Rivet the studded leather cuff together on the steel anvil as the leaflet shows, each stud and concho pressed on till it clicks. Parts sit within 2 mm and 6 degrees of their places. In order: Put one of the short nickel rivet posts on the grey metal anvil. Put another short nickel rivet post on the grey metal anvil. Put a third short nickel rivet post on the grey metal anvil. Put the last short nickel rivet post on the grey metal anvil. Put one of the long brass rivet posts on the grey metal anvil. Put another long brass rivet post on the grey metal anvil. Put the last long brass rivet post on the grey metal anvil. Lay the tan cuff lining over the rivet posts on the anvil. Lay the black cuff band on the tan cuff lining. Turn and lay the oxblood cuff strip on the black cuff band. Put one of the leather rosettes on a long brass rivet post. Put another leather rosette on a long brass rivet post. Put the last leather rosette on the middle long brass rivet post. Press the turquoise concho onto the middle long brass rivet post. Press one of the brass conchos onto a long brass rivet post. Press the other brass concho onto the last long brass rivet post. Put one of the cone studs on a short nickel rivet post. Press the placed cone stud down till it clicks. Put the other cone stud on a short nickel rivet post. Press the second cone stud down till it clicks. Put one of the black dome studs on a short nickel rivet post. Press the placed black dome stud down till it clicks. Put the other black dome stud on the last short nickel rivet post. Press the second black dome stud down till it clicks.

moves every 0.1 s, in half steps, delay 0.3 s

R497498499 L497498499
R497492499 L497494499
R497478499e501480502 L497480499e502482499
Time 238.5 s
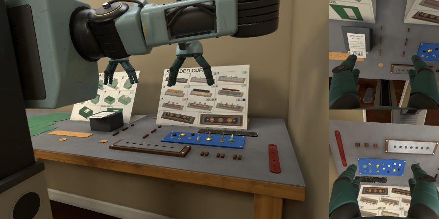C512 R520518432500600500406500533112t519434631i519566631m481566631r481434631e543480361 L449518492500600500594500467111t519566631i519434631m481434631r481566631e374474481

R496462498e501464502 L496462498e502464499
R496448498e501450502 L496448498e502452499
R496448498e501448502 L496448498e502450499
R499458498e500454500 L497458499e503458501
R499476498
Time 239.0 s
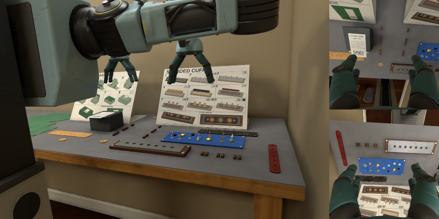C512 R520514432500600500406500533112t519434631i519566631m481566631r481434631e543476362 L449514492500600500594500467111t519566631i519434631m481434631r481566631e374470481

hold
hold
hold
R493510504496490498500t500508500i500492500m500492500r500508500 L480506498500490500500t500492500i500508500m500508500r500492500
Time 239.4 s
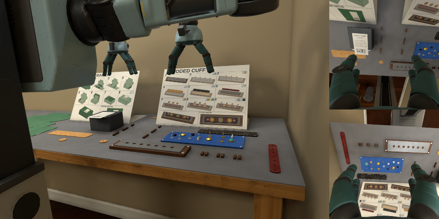C512 R520508432500600500406500533112t519434631i519566631m481566631r481434631e543470361 L449508492500600500594500467111t519566631i519434631m481434631r481566631e374464481

R489526509493476497500t500512500i500488500m500488500r500512500 L460518499500476500500t500488500i500512500m500512500r500488500
R482552520487454494500t500511500i500489500m500489500r500511500 L426538501500454500500t500489500i500511500m500511500r500488500
R476572529483438492500t500511499i500490499m500490499r500510499 L399554504500436500500t500489500i500511500m500511500r500489500
R471586537479426489500t500511500i500489500m500489500r500511500 L380564503500424500500t500489500i500511500m500511500r500489500
